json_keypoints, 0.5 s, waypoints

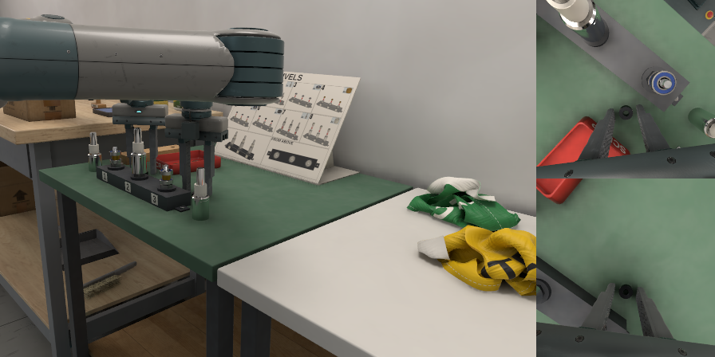R 574 -133 16, 0 0 -100, 56 -83 0, 40. L 558 96 16, 0 0 -100, -77 64 0, 40. Base. Camera 47 -940 323, 65 71 -28, 74 -67 4
{"right": {"points": [573.4, -132.5, 136.0, 556.9, -107.9, 15.9, 590.4, -157.9, 16.1]}, "left": {"points": [557.5, 95.9, 135.6, 534.6, 115.0, 15.5, 580.8, 76.3, 15.7]}, "base": [0.0, 0.0, 0.000]}

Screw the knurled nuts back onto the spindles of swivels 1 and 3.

{"right": {"points": [573.5, -132.7, 133.0, 568.0, -124.7, 13.0, 579.4, -141.4, 13.1]}, "left": {"points": [557.5, 95.9, 133.5, 549.9, 102.1, 13.5, 565.5, 89.1, 13.5]}, "base": [0.0, -0.1, 0.000]}
